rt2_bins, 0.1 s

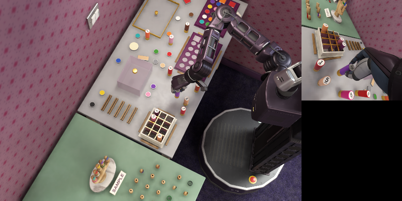R 468 -9 129, 1 0 -100, 91 42 1, 10, tips 12 23 104, 13 55 106, 5 36 59, -8 34 53, -17 33 47. Base. Camera 474 688 1801, 6 -35 -94, -98 -21 2

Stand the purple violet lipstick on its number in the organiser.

0 130 143 137 128 129 128 255 128 128 128 128 128 128 128 128 128 128 128 128 128 128 127 128 128 128
